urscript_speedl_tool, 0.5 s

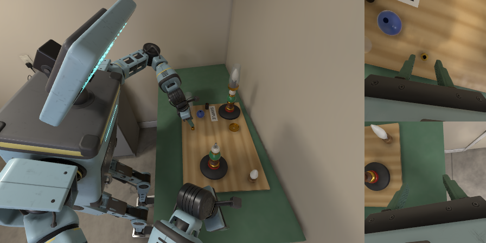R 77 644 165, 40 91 9, 20 1 -98, 76. L -9 753 686, 31 95 3, 9 0 -100, 45. Base. Camera 1598, -6 74 67, 100 8 0

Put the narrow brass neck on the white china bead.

speedl(in_tool([0.000, 0.000, 0.000, 0.00, 0.00, 0.00]), a=5) # right
rq_move(79) # right
speedl(in_tool([-0.014, 0.000, 0.075, 0.00, 0.00, 0.00]), a=5) # left
rq_move(151) # left
set_base([0.000, 0.000, 0.000])
